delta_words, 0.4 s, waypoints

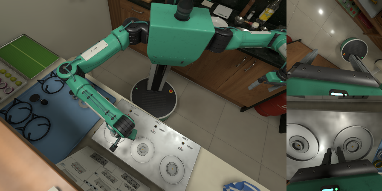R -44 748 136, -1 100 1, -94 -1 33, 20. L 713 588 375, 0 100 0, -100 0 6, 110. Base. Camera 833, 6 89 46, 100 -7 0

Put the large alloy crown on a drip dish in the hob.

R left 40 up 30 away 30 ccw 9 open 40 L right 0 tipaway 0 B500500500
